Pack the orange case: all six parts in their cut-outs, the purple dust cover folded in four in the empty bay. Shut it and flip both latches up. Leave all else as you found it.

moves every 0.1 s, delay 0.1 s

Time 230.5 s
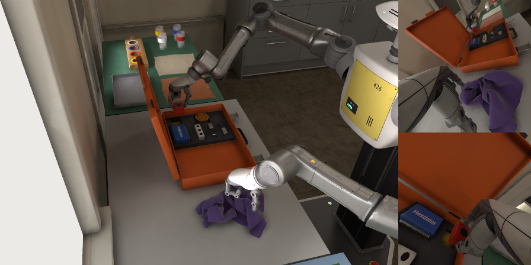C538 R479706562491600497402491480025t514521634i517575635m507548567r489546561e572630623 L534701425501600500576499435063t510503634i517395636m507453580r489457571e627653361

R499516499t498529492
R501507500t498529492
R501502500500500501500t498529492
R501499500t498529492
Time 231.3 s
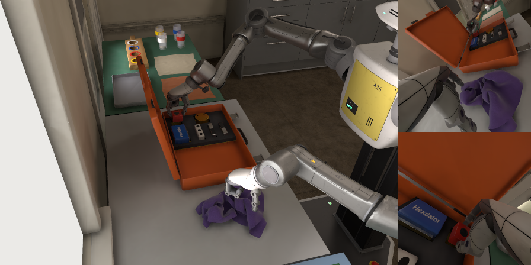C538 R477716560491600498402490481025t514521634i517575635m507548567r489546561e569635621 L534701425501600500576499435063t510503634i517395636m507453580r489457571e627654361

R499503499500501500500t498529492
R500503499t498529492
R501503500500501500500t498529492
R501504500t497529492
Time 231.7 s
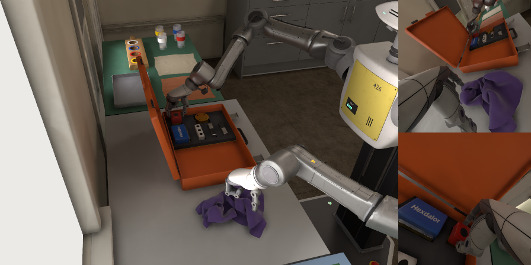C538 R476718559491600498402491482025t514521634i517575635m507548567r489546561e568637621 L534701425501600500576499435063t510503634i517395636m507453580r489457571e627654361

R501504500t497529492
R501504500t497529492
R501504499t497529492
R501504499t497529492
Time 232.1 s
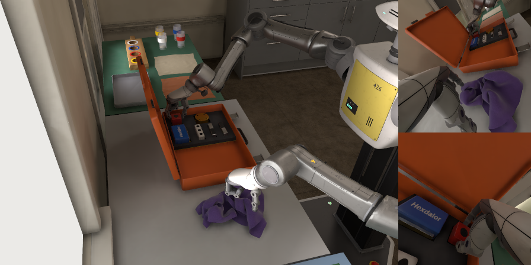C538 R476720560491600498402491483025t514521634i517575635m507548567r489546561e568638620 L534701425501600500576499435063t510503634i517395636m507453580r489457571e627654361

R501504500t497529492
R501503501t497529492
R502501500t497529492
R502500500t497529492
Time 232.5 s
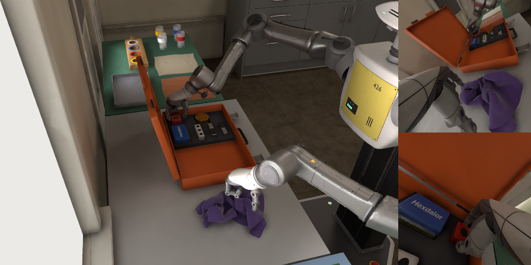C538 R476722559491600498402491483025t514521634i517575635m507548567r489546561e568640620 L534701425501600500576499435063t510503634i517395636m507453580r489457571e627654361

Rt497529492
Rt497529492
Rt497523494i503478493
Rt499509498i501491498
Rt500499500i500501500
hold
Ri500501500
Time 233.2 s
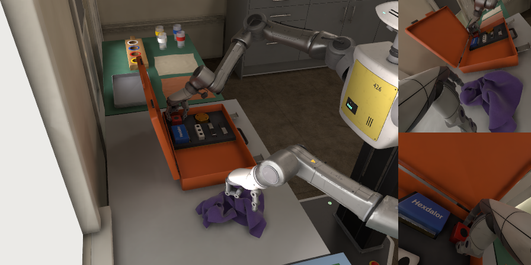C538 R476722559491600498402491483026t513519634i517575635m507548567r489546561e568640620 L534701425501600500576499435063t510503634i517395636m507453580r489457571e627654361

Rt500500499
Rt500498500i500502500
Rt499495500i500508500m500499503r500499503
Ri500509500m500499507r500499506
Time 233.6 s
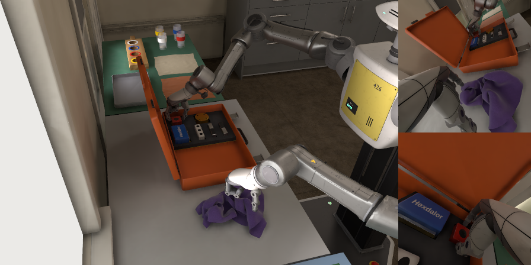C538 R476722559491600498402491483029t513518633i516577635m507548567r489546561e568640620 L534701425501600500576499435063t510503634i517395636m507453580r489457571e627654361

Rt500499500i500506500m500498508r500497507
Rm500499508r500498507
Rt500502500m500500506
Rr500500503
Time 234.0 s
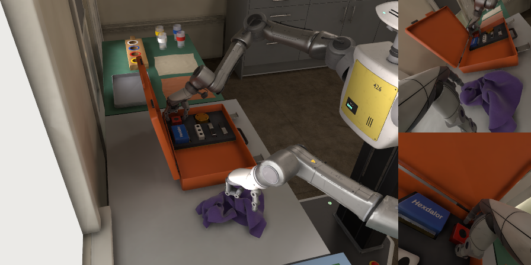C538 R476722559491600498402491483035t513515634i516585635m507546576r489543568e568640620 L534701425501600500576499435063t510503634i517395636m507453580r489457571e627654361

hold
hold
R501497500m500500501e498499497 L501498500e497499502
R501492500e498494497 L501492500e497494502
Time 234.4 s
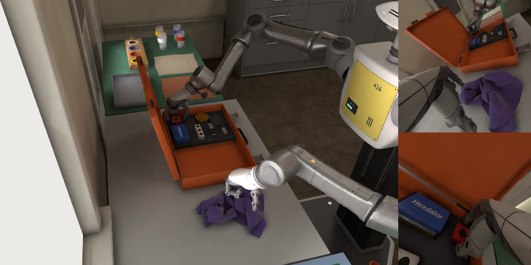C538 R476722559491600498402491483034t513516634i516585635m507547579r489543571e568640620 L534701425501600500576499435063t510503634i517395636m507453580r489457571e627654361

R501485500e498487497 L501485500e499487501
R501477500e498480497 L502478500e498480501
R501473499e498478498 L502473500e498478501
R502474500e498478498 L501474500e497478501
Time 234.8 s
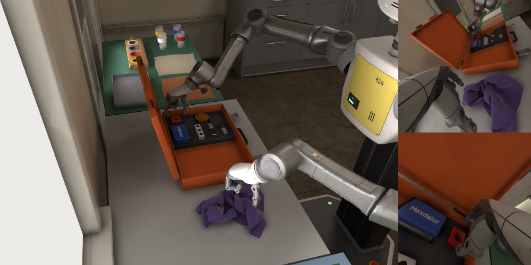C538 R476715560491600498402491483034t513516634i516585635m507547580r489543571e568634620 L535694425501600500576499435063t510503634i517395636m507453580r489457571e627648361

R501479500e498481498 L501479500e498481501
R501480500e498482497 L501480499e497482502
R501479499e498482497 L501480500e497481502
R501478500e498481498 L501479500e498481501
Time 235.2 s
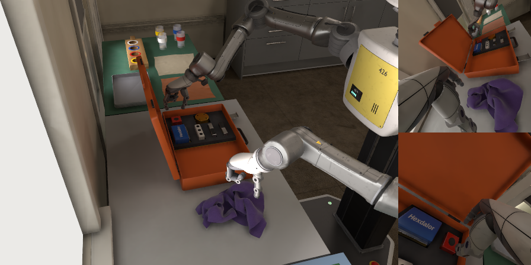C538 R476706559491600498402491483034t513516634i516585635m507547580r489543571e568625620 L534684425501600500576499435063t510503634i517395636m507453580r489457571e627639361

R501480500e498482497 L502480500e497482502
R501481500e497483497 L502481500e498483501
R501486499e497487497 L501487500e498486502
Re497493497 Le497491502
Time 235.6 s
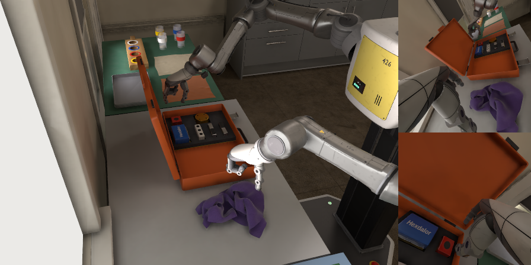C538 R476698559491600498402491483034t513516634i516585635m507547580r489543571e568617620 L535677425501600500576499435063t510503634i517395636m507453580r489457571e627631361

L501498499
R502500500
L501498500
hold
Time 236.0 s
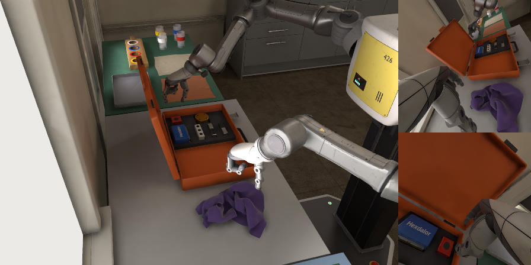C538 R476698559491600498402491483034t513516634i516585635m507547580r489543571e568615620 L534676425501600500576499435063t510503634i517395636m507453580r489457571e627628361

R502498499t500501500i500498500 L502499500t500498500i499502500
R504498494500499500500t501504500i500495500 L504502497500498500500t501494500i500505500
R509499487500497500500t501508500i500491500 L506507492500495500500t502491500i500508500
R515499476501495500500t502510500i500490500 L510514484500491500500t502490500i500510500
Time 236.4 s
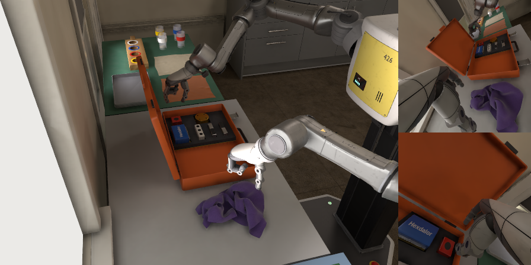C538 R477697558491600498402491482030t513518634i516582635m507547580r489543571e568615620 L535677424501600500578499437058t510499634i516399636m507453580r489457571e628628361

R521499466501494499500t501508500i500495500 L514520478500488500500t502490500i500511500
R525498458501493499500t500502500i500496500e490501487 L518524474500486501500t502489500i500511500
R528499454500491499500t500502500e489501485 L519526471500484501500t502489500i500511500
R529500453500491499500i500496500e488502483 L519527471500483500500t502489501i500511500
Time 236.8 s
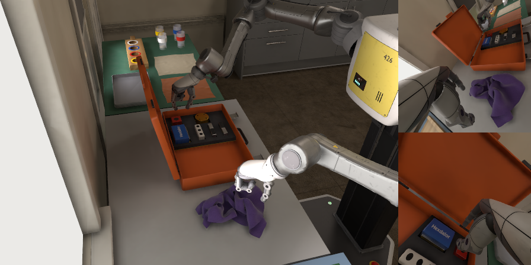C538 R484697545492600498404492474019t515526634i517575635m507547580r489543571e566616618 L540684416500600500586500450041t512489634i516410636m507453580r489457571e637632357

R529500453501491498500t501512498i502487497m500500497r500500498 L519528472500483500500t502491501i500511500
R528499454501491498500t500501500i499500500m499500500r500500501 L517526474500485500500t501493500i500506500
R528499454500491499500i499503500m500500501r500500501 L515521477500487501500t501494500i500506500
R528500454500491499500m500500502 L511515484499491501500t500498499i500506499
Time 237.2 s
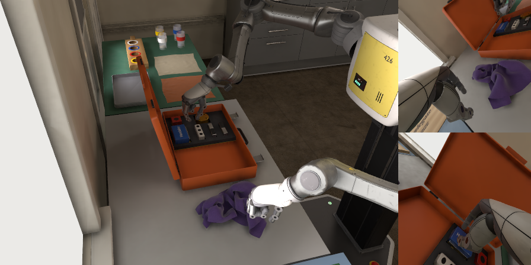C538 R498698523494600499408494460010t516532633i517568635m507547579r489543571e561616611 L548697403500600501597500474022t514476634i516423636m507453580r489457571e649637354

R529500454501491498500e484504473 L507509491499494500500t501489497i502516496m500500497r500499498
R528499454501491498500e485501470 L503503496t500499500i500501500m499500500r500500501
R528499454500491499500e485502469 Lt500495499i500503499r500500501
R528500454500491499500e485503466 L501499501t501489498i501507498m500500498r500500498
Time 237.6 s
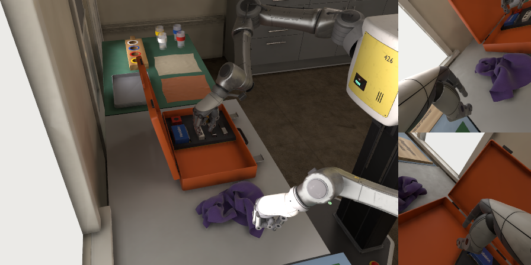C538 R509698503496600499414496449016t515528634i516573635m507547581r489543572e555618601 L550701399500600500598500481011t515470633i517432634m507453579r489457571e654639353

R528500454500491499500 Lt500502501i499496501m500500501r500500501
R528499454500491499500 Lr500500501
R528499455500491499500 L501499501m500500502r500500502
R526499458501492499500e491502463 Lm500500501
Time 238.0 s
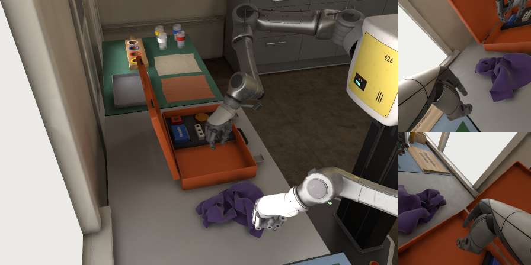C538 R521698483498600499422498438016t515528634i516573635m507547581r489543572e550620587 L550701399500600500598500481014t515470634i517428635m507453580r489457571e654639353

R523499464501493499500e493500467
R517499475500495499500e496501477
R510500486499497499500e498502487
R504498495
